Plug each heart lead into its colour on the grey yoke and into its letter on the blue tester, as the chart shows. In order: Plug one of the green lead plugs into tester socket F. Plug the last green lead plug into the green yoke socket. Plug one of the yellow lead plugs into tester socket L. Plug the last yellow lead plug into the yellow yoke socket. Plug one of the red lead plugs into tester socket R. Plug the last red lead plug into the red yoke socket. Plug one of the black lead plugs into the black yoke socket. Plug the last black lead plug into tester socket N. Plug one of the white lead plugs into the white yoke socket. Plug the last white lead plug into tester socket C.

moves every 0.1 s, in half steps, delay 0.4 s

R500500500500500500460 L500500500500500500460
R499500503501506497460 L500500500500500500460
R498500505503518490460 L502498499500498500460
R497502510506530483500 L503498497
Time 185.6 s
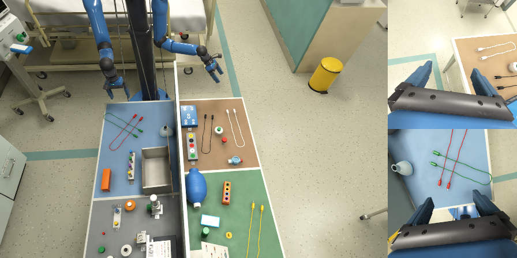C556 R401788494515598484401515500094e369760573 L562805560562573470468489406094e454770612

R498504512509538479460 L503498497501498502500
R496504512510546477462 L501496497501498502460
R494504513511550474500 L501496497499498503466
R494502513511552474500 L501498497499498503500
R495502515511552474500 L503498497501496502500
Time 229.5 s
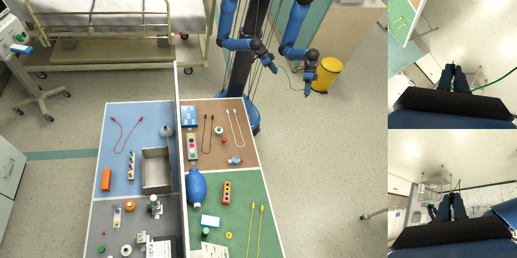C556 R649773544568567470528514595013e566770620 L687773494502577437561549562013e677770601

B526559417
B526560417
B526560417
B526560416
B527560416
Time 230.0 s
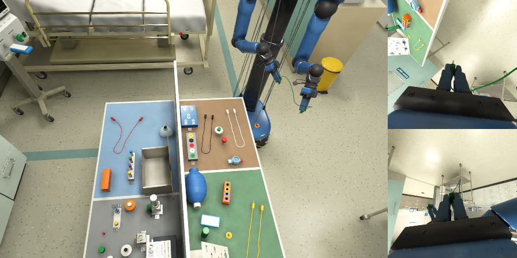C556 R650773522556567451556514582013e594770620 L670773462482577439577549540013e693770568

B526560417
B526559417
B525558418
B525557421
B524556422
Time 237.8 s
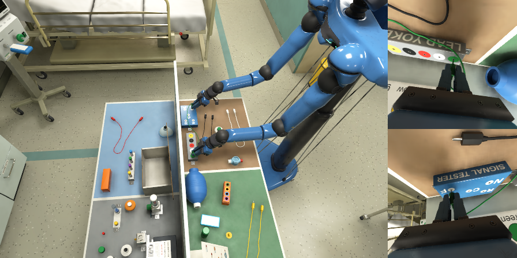C556 R514822507435576494509499400013e627761530 L514821416436576494509500400013e630767429

R500516500500500496500 L502494499
R500520500 L503490501499500498500
R502522499500500496500 L503492501
R502524499 L504502500
R503526501500500494500 L500506500
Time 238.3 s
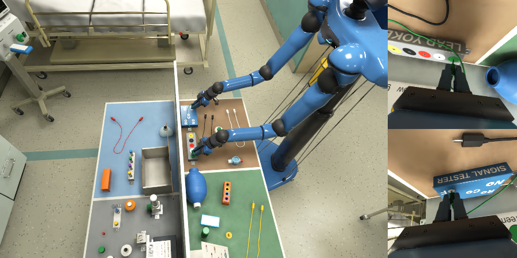C556 R514823507436576494509499400013e627761530 L515821416436577494509500400013e631767429

L498510501
L494512500
L494512500
L496510500
L496510500499500498500
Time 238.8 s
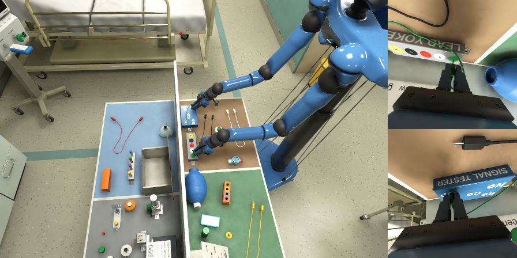C556 R514825507436577494508499400013e625760529 L516820416436577494509499400013e631767430

hold
hold
R502520499500500494500 L497502499
R500512500500500496500 L500494500
R500504500499500498500 L498492501
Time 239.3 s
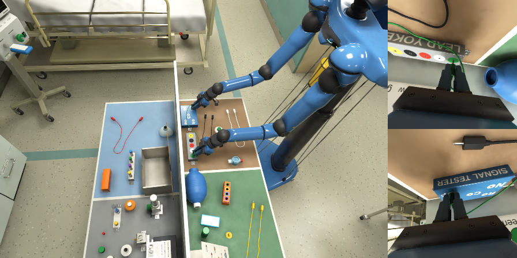C556 R514825507436577494508499400013e625760529 L516821416436576494509499400013e631767430

R500498500 L496494500
R500496500500500500500 L496498500
L500504500
L503506501
L503508501
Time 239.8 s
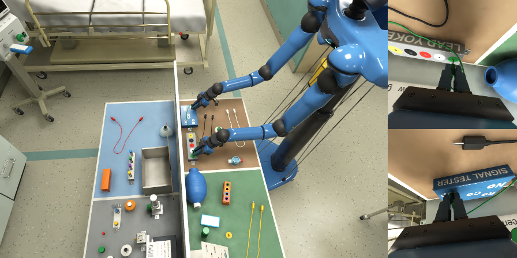C556 R514825507436577494508499400013e627761530 L516820416437577494509499400013e632767430

L500508500
L502508499
hold
hold
L502512499501500497500
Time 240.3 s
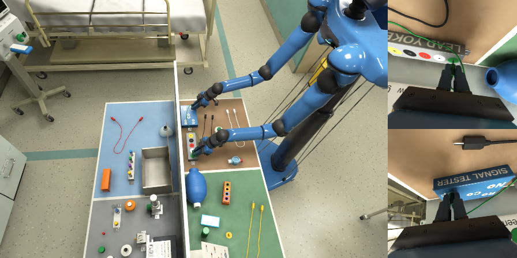C556 R514825507436577494508499400013e627761530 L515822416437577494509499400013e631767430

L502518499500500496500
L502520499
L504522499500500496500
L504528499
L504534499
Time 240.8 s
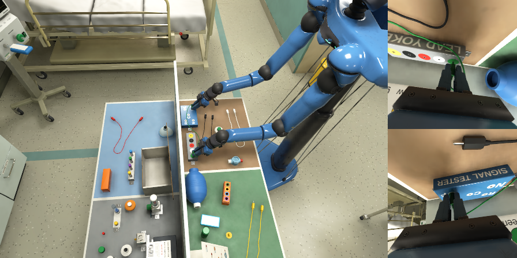C556 R514825507436577494508499400013e626761530 L515823416437577494509499400013e631767429

R500496500500500500500
L504524499
hold
hold
L504518499
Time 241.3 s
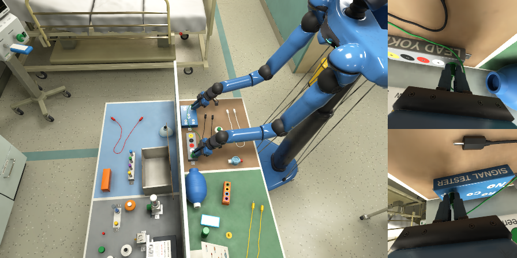C556 R514825507436577494508499400013e626761530 L515825416436577494509499400013e630767429

L504510499500500496500
L502504499499500498500
L502498499
L502496499500500500500
hold
hold
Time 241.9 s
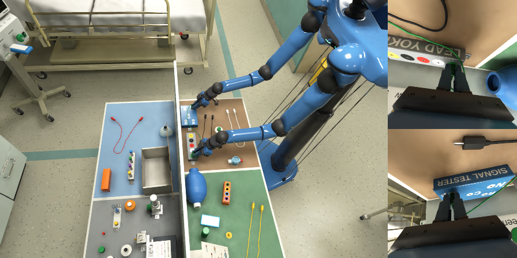C556 R514825507436577494509499400013e626761530 L515825416436577494509500400013e631767429

R500496500501500502519 L502496499498500501519
hold
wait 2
R504502500
hold
hold
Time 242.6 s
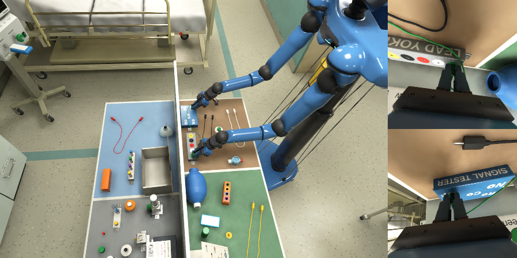C556 R514825507437577494509499400013e627761530 L515825416437577494509499400013e631767429

hold
R507492501 L507490501
R520474503 L520474503
R535456506503496501500 L533454506504496500500
R546442512511490500500 L545436510509492501500
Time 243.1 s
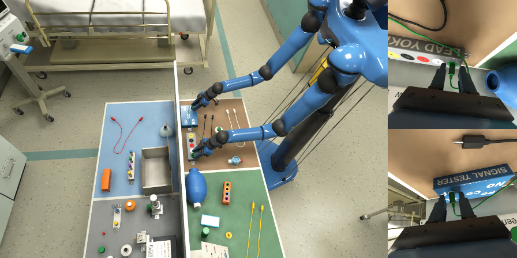C556 R514824506436577494509499400032e627761530 L515824416436577494509499400031e631767429

R550438519521480498500 L550426519519484499500
R548446528533468497500 L553422531532470498500
R546454533541462494500 L554422539540462497500
R545458536544460491500 L555424541543460494500
R545460536540460488500 L554426539541462490500
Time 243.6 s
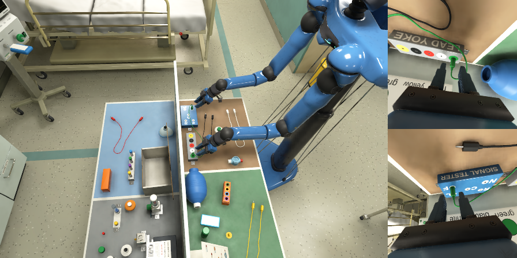C556 R520816508436577494512503401032e635765532 L522815418436577494512502401032e639769430

R546464533537464485500 L553430537538464487500
R540470529532470483500 L547442533533468487500
R530476522526476483500 L538454526527476487500
R519486514516484487500 L526470516517484489500
R507496506
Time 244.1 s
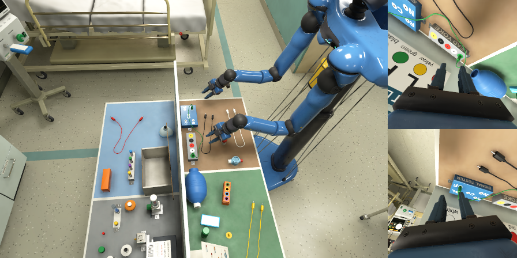C556 R534802517442581501546534418032e644768535 L537794427441581501544534417032e648770432

hold
hold
hold
hold
B499503499
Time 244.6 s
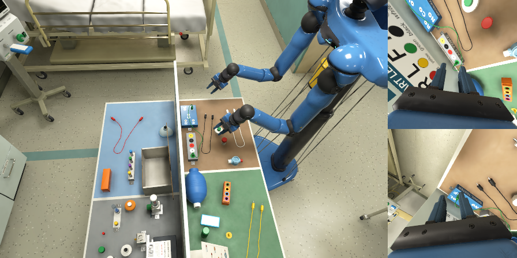C556 R541797522451587507564541436032e644768535 L546783433448585507562543435032e647770432

B498506499
B496508498
L501500497 B495511498
B494514497
B493517497
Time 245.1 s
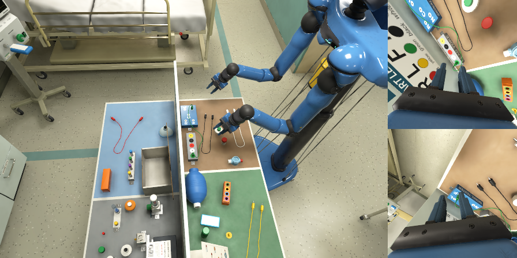C556 R541797522451587507564541435032e644768535 L546783433448585507562543435032e647770432

B492519496
B492521495
B491524494
B489526494
B488529494
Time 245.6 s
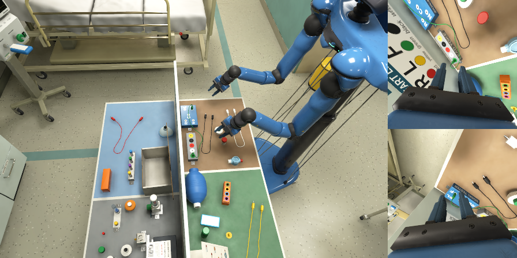C556 R543797516451587508564541435032e647768528 L548783427448585508562543434032e649770425

B487531494
B486533493
B486535492
B485537492
B484539492
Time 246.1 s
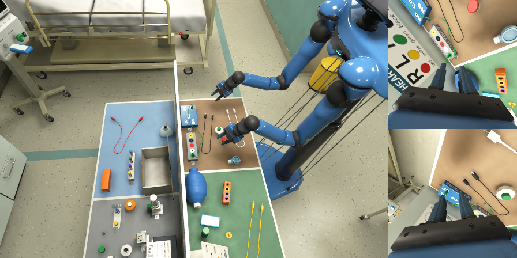C556 R548797505452587509562541433032e652768514 L551783416449585509560543433032e652770411

B483541491
B483543490
B482544490
B482545491
B481546490
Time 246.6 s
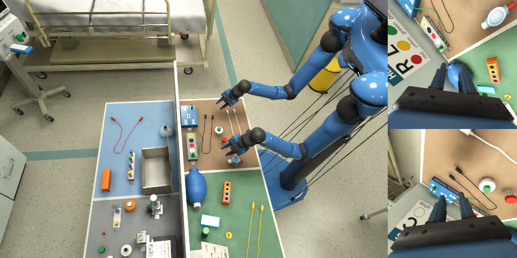C556 R555797488452587510560541432032e660768494 L555783399449585510558543431032e656770392

B481548489
B481548489
B480549490
B480550490
B480550489
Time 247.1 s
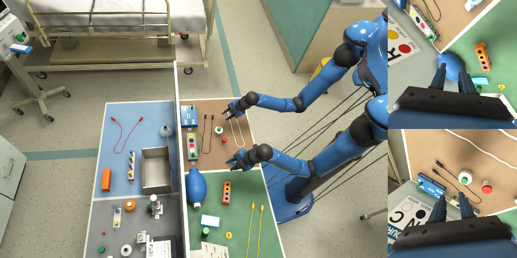C556 R563797467452587512557541429032e668768469 L560783378449585512556543429032e660770367

B480550489
B479550489
B479551489
B480550489
B480550489
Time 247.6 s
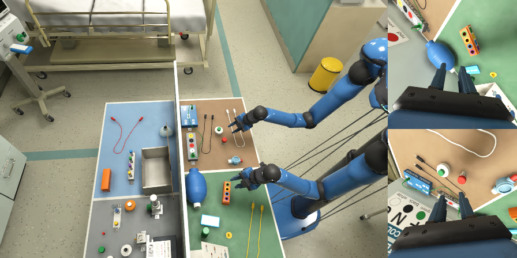C556 R571797443453587514554541427032e675768441 L564783354450585514553543427032e664770339

B480549489
B480548490
B481548490
B481547490
B482546490
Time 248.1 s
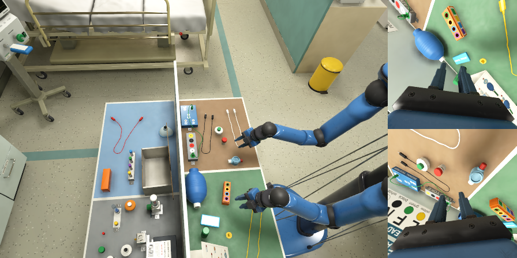C556 R578797419453587516551542425032e682768412 L567783330450585517549543425032e666770311

B482545490
B482544490
B483542491
B484540492
B484538492
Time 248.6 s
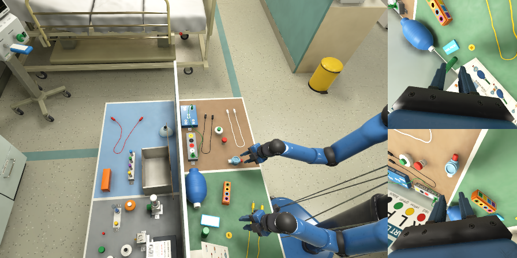C556 R583797395454587518548542423032e687768385 L569783307451585519546543423032e667770284

B485536492
B486534492
B487532493
B488531493
B489528494
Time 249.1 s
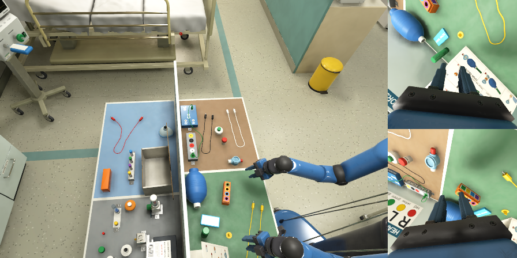C556 R587797374455587520545542421032e691768361 L570783287452585520544543421032e667770261

B489525494
B490523495
B492521496
B493518496
B493515496
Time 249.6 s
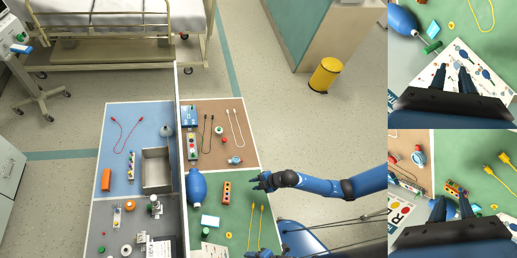C556 R590797359455587521543542420032e693768342 L570783272452585522541543420032e667770243

B494512497
B496510498
B498507499
B498505499
hold
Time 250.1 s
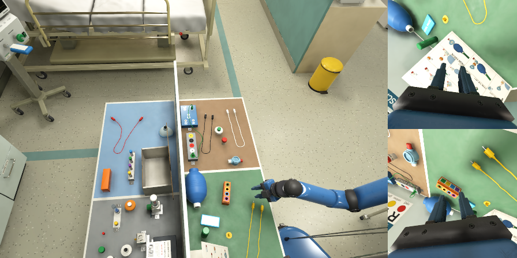C556 R592797349456587522542542419032e694768331 L570783263453585522540543419032e666770232

hold
hold
R503508497509496494500
R505520491518492486500
R508528488525490477500
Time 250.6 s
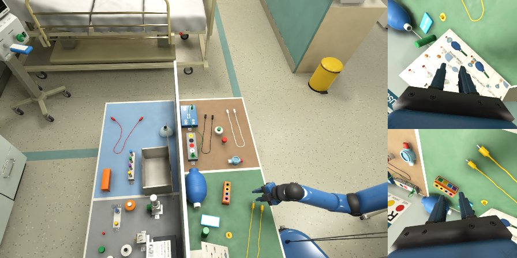C556 R592797346456587522541542419032e695768327 L570783260453585523540543419032e666770228

R513534484530488473500
R516538481534486467500
R518540480534484461500
R519542477531482458500
R521542477528482457500
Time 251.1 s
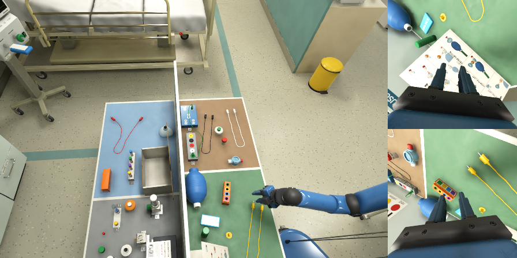C556 R593801345463588530550546427032e693767326 L570783260453585523540543419032e666770228

R525540475525484455500
R526538473523484454500
R526536474522482452500
R526532474520482453500
R525526477517484461500
